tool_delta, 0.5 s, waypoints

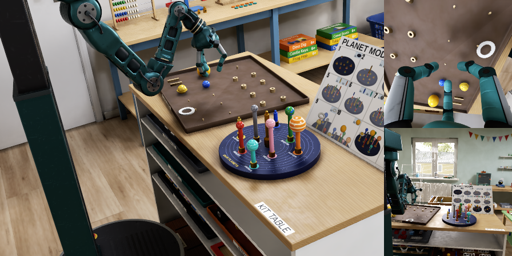R -11 626 1649, 7 100 2, -99 7 8, 44, tips 0 -31 152, 27 15 153, -26 15 153. Base. Camera 755, -6 46 89, 99 12 0

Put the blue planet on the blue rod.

R391532533493501478501t500500501i500500500m500500500 B500500500
